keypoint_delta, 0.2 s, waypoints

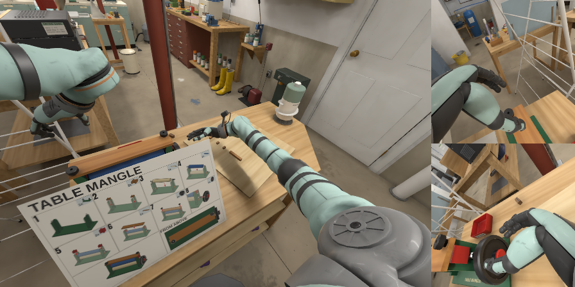R -62 474 515, -82 9 -57, -46 49 74, 48, tips 12 9 104, 17 70 105, 4 70 105. L -343 283 324, -24 89 39, 85 0 53, 60, tips 12 -3 104, 18 -75 106, 3 -76 105. Base. Head -31 37. Camera 599, 5 70 72, 100 -7 0

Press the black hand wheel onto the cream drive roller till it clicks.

R500451499498501504502496498t500500500i500500500 L500500500504501502496501497t501500500i500499500m500500500 B500500500 E500500
